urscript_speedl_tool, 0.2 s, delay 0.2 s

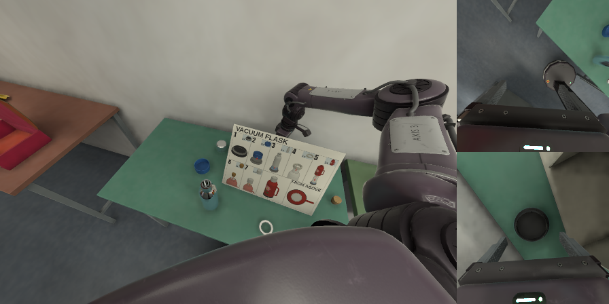R 267 594 510, 0 100 0, -66 0 -75, 110. L -538 210 50, 0 100 0, 95 0 31, 110. Base. Head -18 52. Camera 680, 0 79 61, 100 0 0

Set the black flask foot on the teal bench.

speedl(in_tool([0.002, -0.001, 0.023, 0.00, 0.01, 0.01]), a=5) # right
rq_move(0) # right
speedl(in_tool([0.000, 0.002, 0.000, 0.00, 0.00, 0.00]), a=5) # left
rq_move(0) # left
set_base([0.000, 0.000, 0.00])
set_head([0.00, 0.00])
